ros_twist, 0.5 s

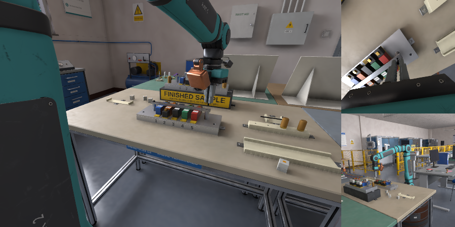R 627 -106 916, 0 -1 -100, -41 -91 1, 8. Base. Camera 24 -192 1107, 85 35 -39, 38 -92 1

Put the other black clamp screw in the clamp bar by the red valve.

twist: {linear: {x: -0.001, y: 0.002, z: -0.011}, angular: {x: 0.01, y: 0.00, z: 0.01}}
gripper: {position: 0.000}
cmd_vel: {linear: {x: 0.000, y: 0.000}, angular: {z: 0.000}}
